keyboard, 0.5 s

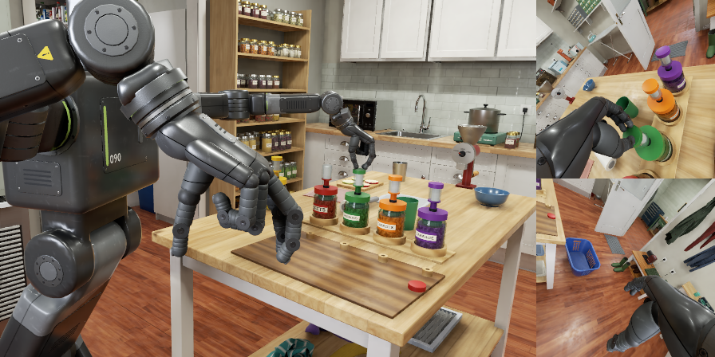R -32 164 422, 0 100 0, 100 0 1, 91, tips 15 -6 124, 24 100 125, 6 100 125, -10 41 66, -21 39 60. L 305 251 1385, 1 100 0, -99 1 -12, 13, tips 15 -33 124, 24 -61 126, 6 -61 125, -10 -41 66, -21 -40 60. Base. Camera 480, 1 21 98, 100 -3 0

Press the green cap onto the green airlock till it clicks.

R> a1 s1 L> a1 f10 s1 index -1 0 0
